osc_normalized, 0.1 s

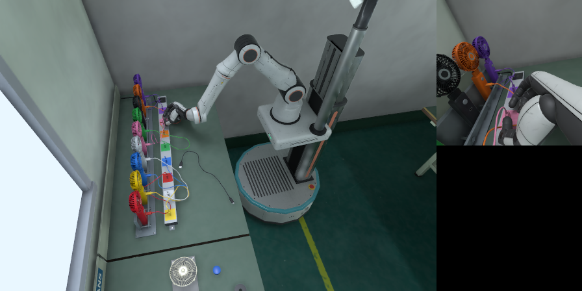R 736 -197 51, 77 -13 -62, -17 -99 0, 11, tips 24 44 155, 24 91 157, 9 61 105, -14 57 92, -31 57 82. Base. Camera 688 956 1137, -15 -62 -77, -97 25 -1

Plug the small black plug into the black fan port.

[-0.044, 0.010, 0.026, 0.000, 0.000, 0.000, 0.87, 0.000, 0.000, 0.000, 0.000, 0.000, 0.000, 0.000, 0.000, 0.000, 0.000, 0.000, 0.000, 0.000, 0.000, 0.000, 0.000, 0.000, 0.000]
